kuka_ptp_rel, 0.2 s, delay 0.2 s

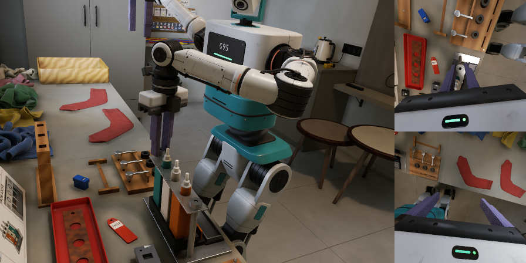R joints 149 57 -108 107 130 -112 53, 330 -283 1194, 0 0 -100, 0 -100 0, 128. L joints 89 42 -82 101 -90 97 165, 463 185 952, 0 0 -100, -96 -27 0, 26. Torso joints 350. Base. Camera 844 889 1362, -53 -75 -40, -84 53 10

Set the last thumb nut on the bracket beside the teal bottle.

L: PTP_REL {A1 -0.06, A2 0.08, A3 -0.02, A4 0.08, A5 -0.04, A6 -0.06, A7 0.00}
L: GRIP(0.3)
